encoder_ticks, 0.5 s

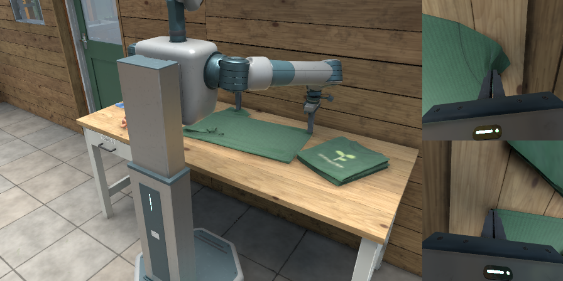R joints 83 33 -113 68 93 -60 -59, 726 -308 830, 5 0 -100, -100 -7 -5, 2. L joints 85 18 -116 59 98 -62 -44, 757 171 844, 5 1 -100, 100 7 5, 4. Torso joints 784. Base. Camera -888 -863 1648, 70 54 -47, 59 -80 -3
2996,2429,759,2821,3105,1361,1381,2,3015,2251,728,2725,3158,1347,1543,4,784,0,0,2048

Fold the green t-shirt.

3033,2497,741,2977,3009,1410,1501,0,3106,2314,676,2950,3071,1397,1723,0,784,0,0,2048
